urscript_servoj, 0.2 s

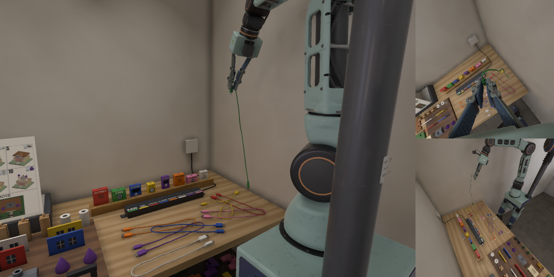R joints -21 0 -47 88 8 65 -2, 505 -189 523, 47 -8 -88, -40 -91 -13, 10. Torso joints 434. Camera -192 448 518, 78 -58 -22, -59 -80 0
servoj([-0.3689, -0.0057, -0.8196, 1.5291, 0.1466, 1.1369, -0.0370])
rq_move(237)
set_torso([0.434])

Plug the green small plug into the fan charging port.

servoj([-0.1151, 0.0517, -0.5564, 1.4217, 0.1426, 1.2197, -0.0129])
rq_move(255)
